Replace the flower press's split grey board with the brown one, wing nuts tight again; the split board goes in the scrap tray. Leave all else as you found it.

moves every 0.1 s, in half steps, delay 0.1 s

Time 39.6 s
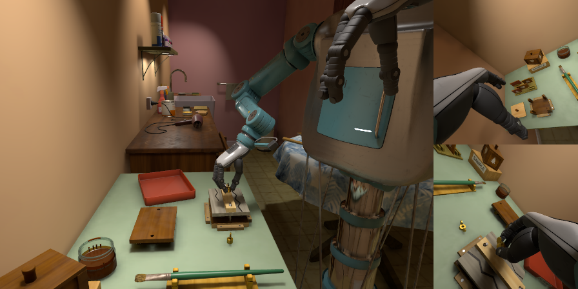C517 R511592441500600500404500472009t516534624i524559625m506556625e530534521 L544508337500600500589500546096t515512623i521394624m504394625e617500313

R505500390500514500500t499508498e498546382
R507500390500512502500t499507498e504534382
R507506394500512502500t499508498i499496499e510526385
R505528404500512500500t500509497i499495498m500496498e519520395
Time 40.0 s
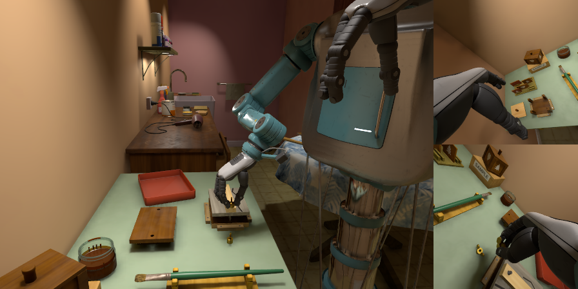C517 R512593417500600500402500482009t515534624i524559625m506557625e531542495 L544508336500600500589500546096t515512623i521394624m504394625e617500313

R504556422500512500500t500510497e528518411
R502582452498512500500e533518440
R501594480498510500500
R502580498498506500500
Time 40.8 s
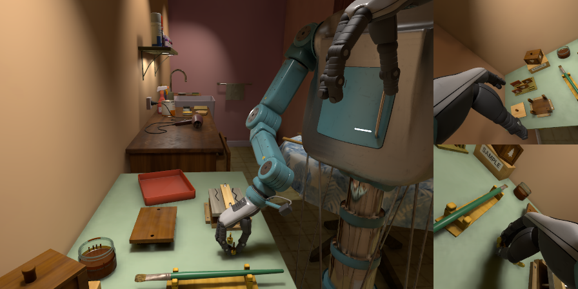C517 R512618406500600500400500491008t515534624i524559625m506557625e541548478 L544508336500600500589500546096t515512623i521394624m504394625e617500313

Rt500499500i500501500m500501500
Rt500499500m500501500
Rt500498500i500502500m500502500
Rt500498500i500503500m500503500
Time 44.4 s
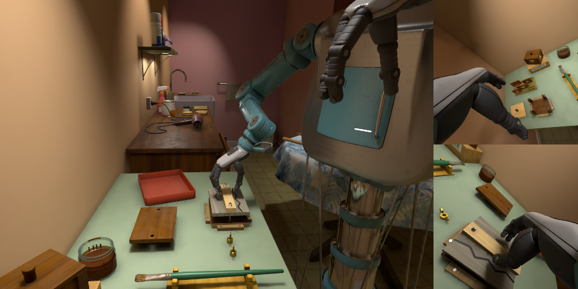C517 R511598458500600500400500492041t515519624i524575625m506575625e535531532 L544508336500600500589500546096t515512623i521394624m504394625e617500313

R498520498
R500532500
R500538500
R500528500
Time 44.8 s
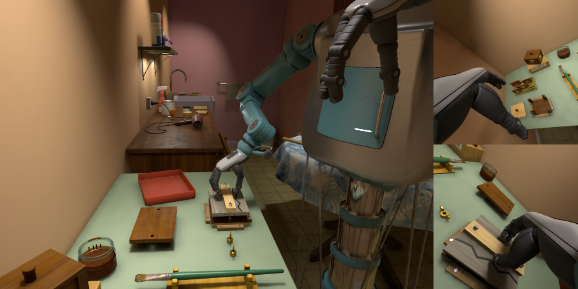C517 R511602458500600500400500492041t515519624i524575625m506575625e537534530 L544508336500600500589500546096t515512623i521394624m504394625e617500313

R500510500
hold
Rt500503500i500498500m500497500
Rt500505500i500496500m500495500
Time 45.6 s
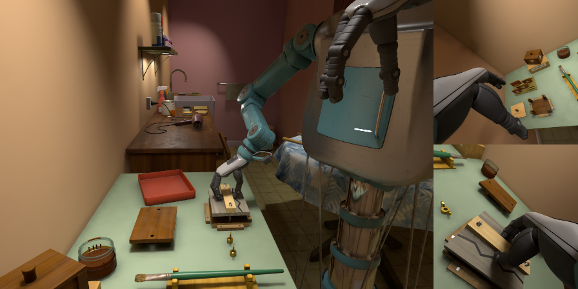C517 R511605458500600500400500492030t515524624i524569625m506569625e537534530 L544508336500600500589500546096t515512623i521394624m504394625e617500313

Rt500503500i500496500m500499500
Rt500499500i500495500m500501500
Rt500504499i500499500m500498499
Rt501512498i499496499m500493498
Rt501519495i498493498m499490497
Rt501520495i498491498
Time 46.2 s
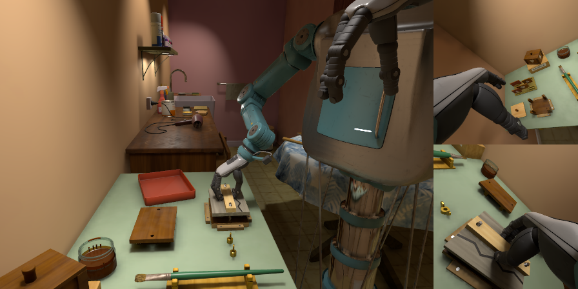C517 R511605458500600500400500492026t515526624i524567625m507567625e537534530 L544508336500600500589500546096t515512623i521394624m504394625e617500313

Rt501520494i499490497m499490496
hold
hold
R500494500
R500488500
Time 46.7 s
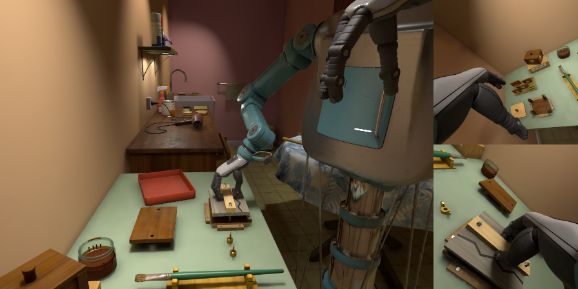C517 R511604458500600500400500492025t515526624i524566625m506566625e537534530 L544508336500600500589500546096t515512623i521394624m504394625e617500313

R500480500
R500476500
R500474500
R500476500
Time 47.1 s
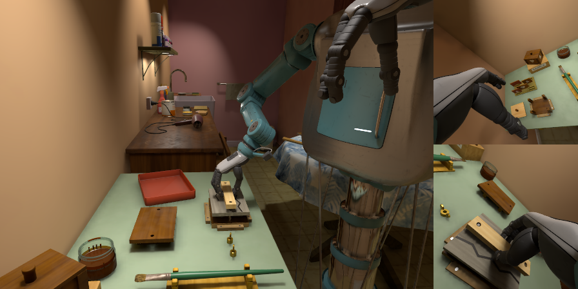C517 R511600458500600499400500492025t515526624i524566625m506566625e536532531 L544508337500600500589500546096t515512623i521394624m504394625e617500313

R500476500
R500478500
R500486500
hold
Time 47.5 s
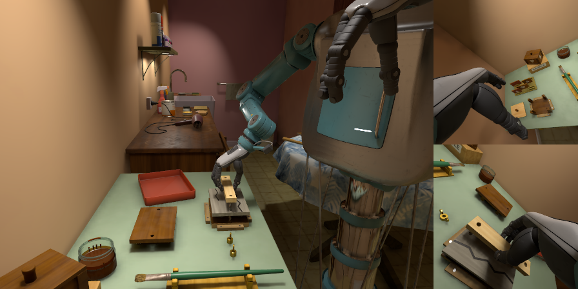C517 R511596458500600500400500492025t515526624i524566625m506566625e536531532 L544508336500600500589500546096t515512623i521394624m504394625e617500313

hold
hold
R499486514
R496476534e493464530
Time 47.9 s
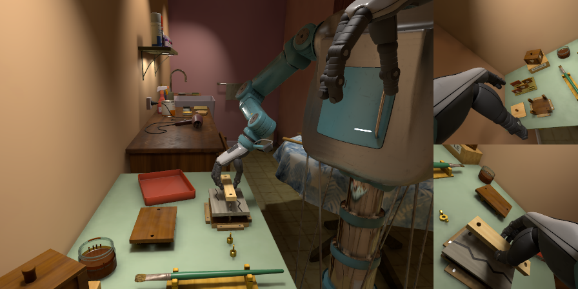C517 R511594459500600500400500492025t515526624i524566625m506566625e536530533 L544508336500600500589500546096t515512623i521394624m504394625e617500313

R495480566
R492488590
R493494604
R491498607
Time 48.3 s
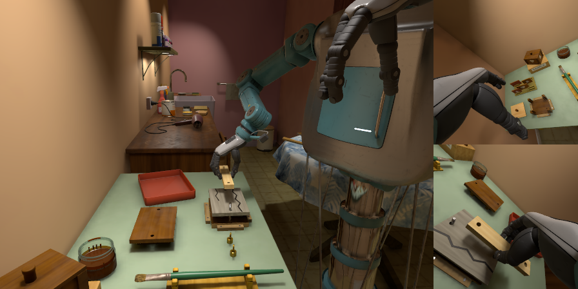C517 R509591476500600499400500492025t515526624i524566625m506566625e537515547 L544508337500600500589500546096t515512623i521394624m504394625e617500313

R491500607
R491500607502500500500
R491502607
R493510604
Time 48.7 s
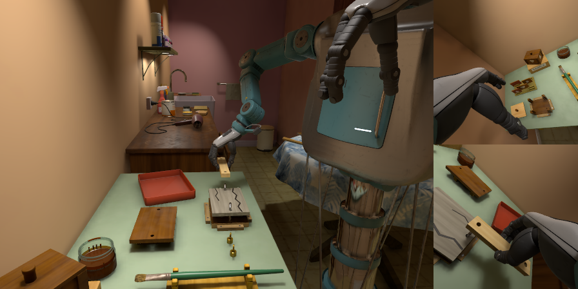C517 R508592499500600500400500492025t515526624i524566625m506566625e540496556 L544508337500600500589500546096t515512623i521394624m504394625e617500313

R495534592
R494562572
R496584542
R499592516500500500500
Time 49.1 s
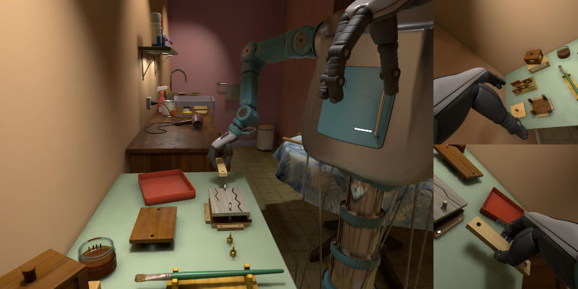C517 R506606515500600500400500492025t515526624i524566625m506566625e542496557 L544508337500600500589500546096t515512623i521394624m504394625e617500313

R500578504
R500556500
R500536500
R502524498t501515496i499493498m500492498
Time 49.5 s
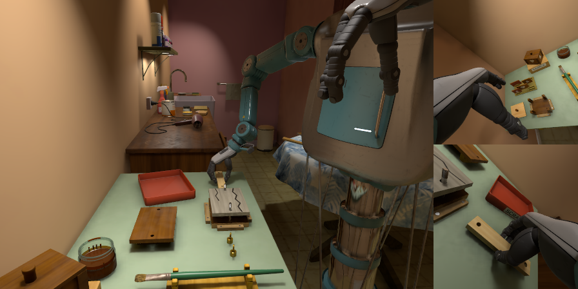C517 R506617515500600500400500492025t515526624i524566625m506566625e543507554 L544508336500600500589500546096t515512623i521394624m504394625e617500313

R500512498t500505499i500497499m500497499
R500504500t500499500i500501500m500501500
Rt500499500
Rt500499500i500502500m500502500
Rt500498500i500502500m500502500
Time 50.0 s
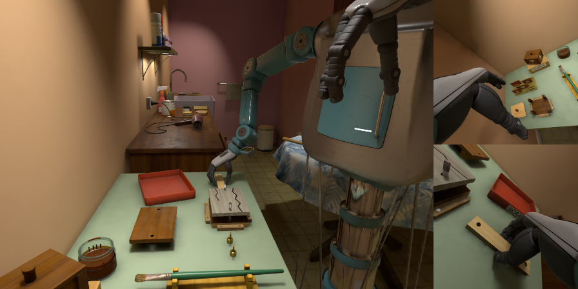C517 R506618515500600500400500492029t515524624i524569625m506569625e543509554 L544508336500600500589500546096t515512623i521394624m504394625e617500313

Rt500494500i500507500m500506500
Rt500492500i500508500m500508500
Rt500492500i500508500m500506500
Rt500494500m500504500
Rt500499500
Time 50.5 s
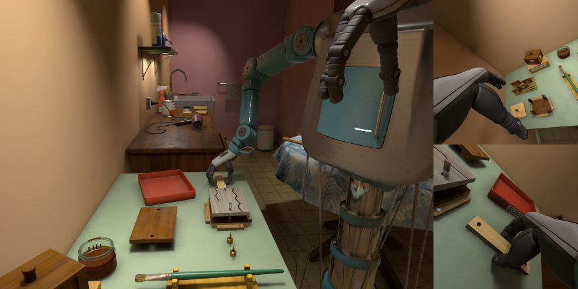C517 R507618515500600500400500492045t515516624i524577625m506575625e543509554 L544508336500600500589500546096t515512623i521394624m504394625e617500313

Rt500501500
Rt500504500i499500500m500499500
Rt501511499i499495500m500495499
Rt501518497i499491499m500492498
R500498500t502519496i500491499m500492498
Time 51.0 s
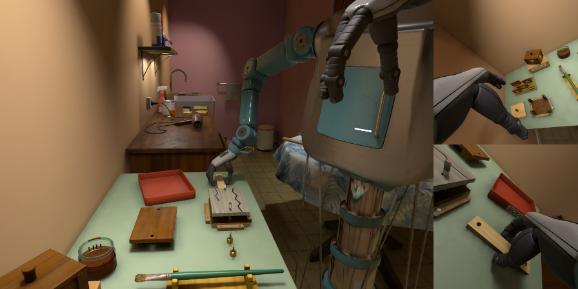C517 R507618515500600500400500492033t515525623i523574625m506572624e543509554 L544508336500600500589500546096t515512623i521394624m504394625e617500313

R500482500t501508498i500496499m500497499
R498460500t500496501i500502500m500502501
R498434500t499484502i500509501m500510502
R500416496t499477501i500516500m500517501
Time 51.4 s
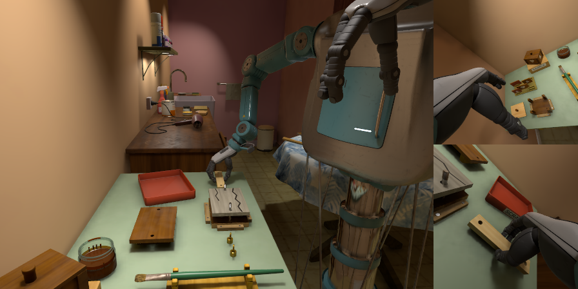C517 R506608515500600500400500492040t515521624i523576625m506576625e542502556 L544508337500600500589500546096t515512623i521394624m504394625e617500313

R503408478t499475500i501519500m500520500
R506414454t500478500i500519500m500519500
R506442424t500481500i500516501m500517500
R507472400t500485499i500514499m500514500
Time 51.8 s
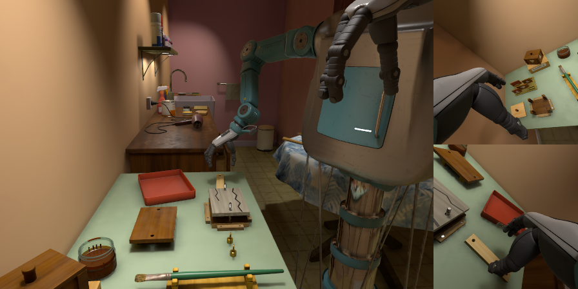C517 R507593505500600500400500492087t515496624i524598626m506598626e541492557 L544508336500600500589500546096t515512623i521394624m504394625e617500313

R510492387e485580475
R512498387
R510500385
R510502387
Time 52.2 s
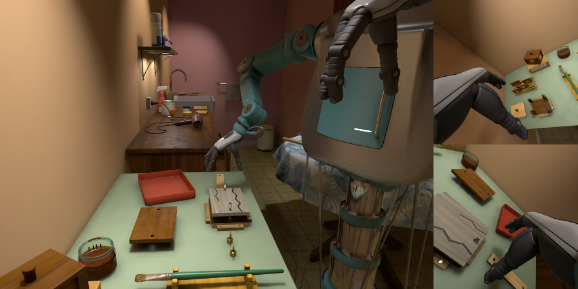C517 R510592481500600500400500492096t515488623i524606624m506606625e538511549 L544508337500600500589500546096t515512623i521394624m504394625e617500313

R511508389
R511516393
R506536420
R506554450e504548450
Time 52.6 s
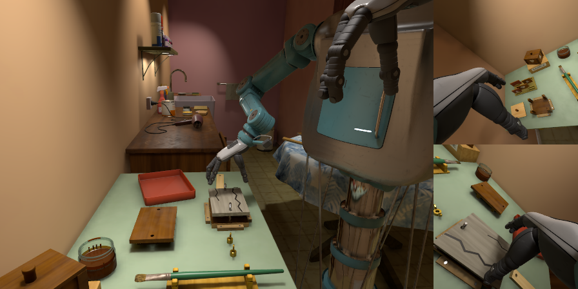C517 R512598459500600500400500492096t515488623i524606624m506606625e536530534 L544508336500600500589500546096t515512623i521394624m504394625e617500313

R503542478e503524474
R500520494
R500508500
hold
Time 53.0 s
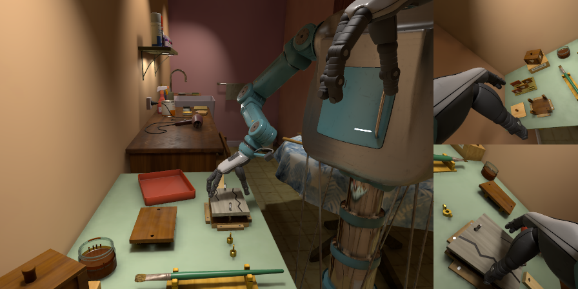C517 R512602457500600500400500492096t515488623i524606624m506606625e537534530 L544508337500600500589500546096t515512623i521394624m504394625e617500313

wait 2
Ri500501500m500501500
Rt500494497i499508496m500505497
Rt500485492i498517490m499513493
Rt501479487i498521486m498518488
Rt498482487i498519485m498518486
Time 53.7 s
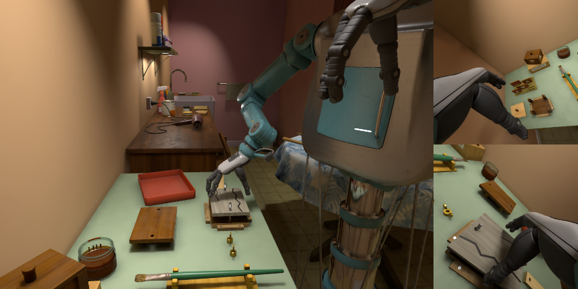C517 R512602457500600500400500492096t515475617i522619618m505617619e537534530 L544508336500600500589500546096t515512623i521394624m504394625e617500313

Rt499489490i499511489m499513489
Rt500495495
Rt501498497
hold
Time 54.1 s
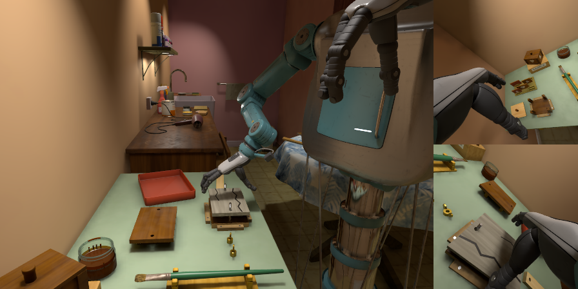C517 R512602457500600500400500492096t515464607i521629608m504630609e537534530 L544508336500600500589500546096t515512623i521394624m504394625e617500313

R500504500t500506505i500494505m500494505
R500510500t500511509m500490509
R500514500t500510508i500494505m500495504
R498516500t500502502i500494504m500495504
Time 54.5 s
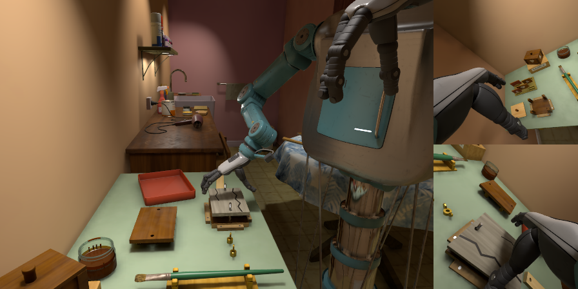C517 R512603457500600500400500492096t515470612i521625612m504624614e537534530 L544508336500600500589500546096t515512623i521394624m504394625e617500313

R498520500t500499500i500495504m500497502
R500522500t500499499
R500524500t500502500
R500522500t500501500
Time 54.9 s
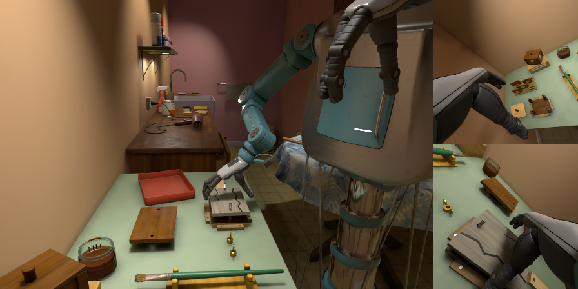C517 R512608457500600500400500492096t515472614i521619616m504620617e538536529 L544508337500600500589500546096t515512623i521394624m504394625e617500313

R500518502t500504503i500495502m500497501
Rt500501501i500500499m499500500
Rm500501500
Rt500502500i500498501m500499500
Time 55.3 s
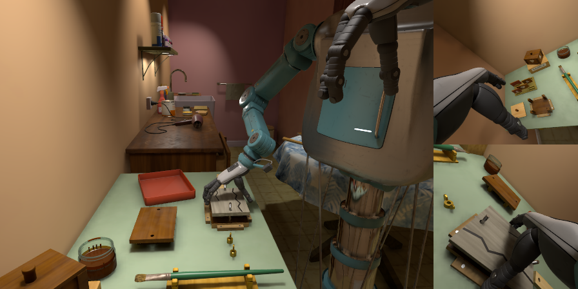C517 R512611457500600500400500492096t515475616i521617616m504619617e539537528 L544508337500600500589500546096t515512623i521394624m504394625e617500313

Rt500499500i500501501m500498502
Rt500504502i500498502m500495503
Rt500504503i500497502m500496503
Ri500494504m500495503
